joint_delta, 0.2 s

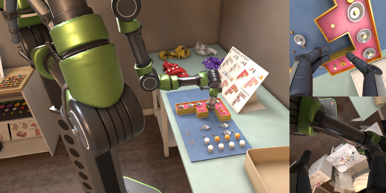R joints 29 79 128 20 115 -14, 234 -343 1600, 0 0 -100, 100 0 0, 126, tips 0 -75 146, 12 74 147, -12 74 147. L joints 34 4 84 -34 -67 -116, 419 513 886, 0 -2 -100, 1 100 -2, 38, tips 0 29 145, 12 -27 147, -12 -27 147. Torso joints 791. Base. Camera 625 -626 1736, -42 71 -56, 89 45 -9

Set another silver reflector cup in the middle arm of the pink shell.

L399456534459397663499t500499501i500500500m500500500 B500500500
